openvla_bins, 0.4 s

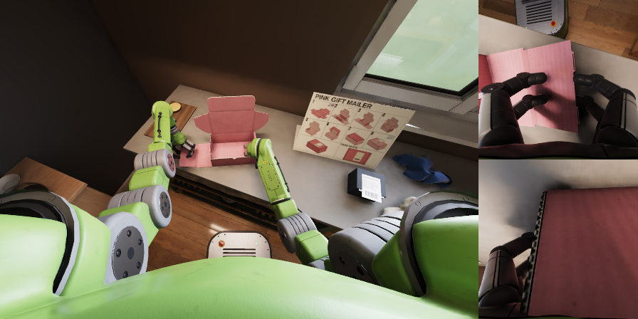R 79 -52 869, -3 -4 100, -100 6 -2, 5, tips 19 -16 129, 18 5 126, -18 5 129, -18 -16 128. L -286 -17 855, 20 76 62, -97 7 23, 35, tips 18 28 130, 18 -24 130, -18 -23 129, -18 24 130. Base. Head 0 60. Camera 745, 0 -50 -87

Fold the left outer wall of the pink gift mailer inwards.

128 128 128 128 128 128 0 128 128 128 128 128 128 128 128 128 128 128 128 126 132 127 158 151 154 77 128 129 129 128 125 129 128 125 129 128 131 129 128 128 128 128 128
